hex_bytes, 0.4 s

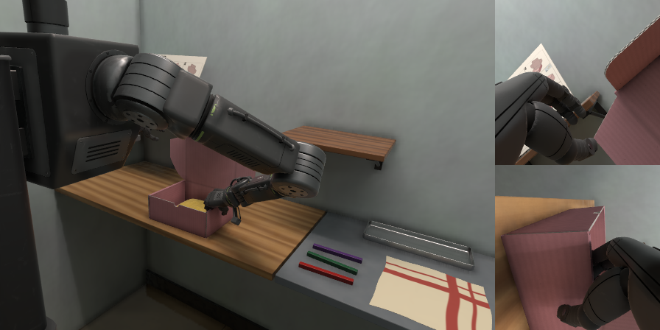R -70 460 958, 4 76 65, -97 -13 21, 29, tips 12 19 104, 17 60 105, 3 60 105, -10 60 102, -23 62 91. L -303 244 1115, 37 66 65, -35 75 -56, 26, tips 13 -20 104, 18 -59 105, 3 -58 105, -10 -59 102, -23 -61 92. Base. Camera 528, 2 29 96, 100 -7 0

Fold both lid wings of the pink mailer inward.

78C81971A82980F86CA56800800800800800800800800800800800800800800800800800800800800800AE3800800800800800800800800800800800800800800800800800800
